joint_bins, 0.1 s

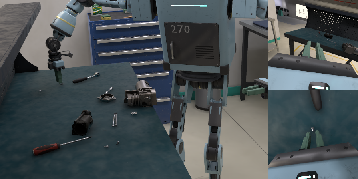R joints 4 103 -52 76 -46 40 172, 188 -729 29, -4 2 -100, 55 83 0, 18. L joints 21 81 -53 111 -133 -39 8, 407 313 142, 72 -70 0, -70 -72 -1, 18. Torso joints 480. Base. Camera 1888 489 697, -86 -39 -34, -39 92 -5

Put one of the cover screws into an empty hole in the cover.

128 126 129 127 127 128 128 42 128 128 128 128 128 128 128 42 128 128 128 128
